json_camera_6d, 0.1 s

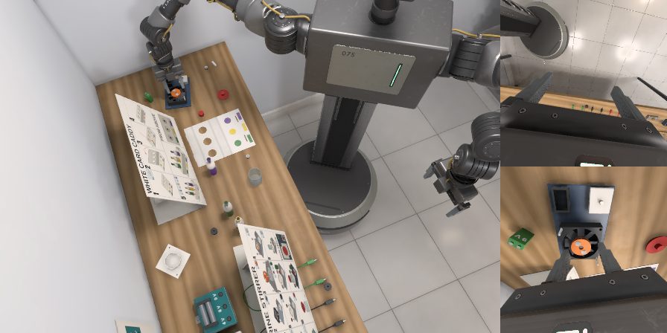R -311 -329 1569, 12 55 83, 93 -35 10, 52. L 524 76 1046, 6 42 91, 33 85 -41, 110. Base. Camera 1338, -6 -42 -91
{"right": {"position": [-0.311, -0.329, 1.569], "rotation": [-0.349, -0.757, 0.552, 0.930, -0.354, 0.103], "gripper": 0.052}, "left": {"position": [0.524, 0.076, 1.046], "rotation": [0.943, -0.322, 0.081, 0.326, 0.850, -0.413], "gripper": 0.110}, "base": [0.000, 0.000, 0.000]}

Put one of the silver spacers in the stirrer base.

{"right": {"position": [-0.281, -0.368, 1.579], "rotation": [-0.354, -0.780, 0.516, 0.930, -0.354, 0.103], "gripper": 0.052}, "left": {"position": [0.525, 0.075, 1.046], "rotation": [0.943, -0.322, 0.082, 0.326, 0.850, -0.413], "gripper": 0.110}, "base": [0.000, 0.000, 0.000]}
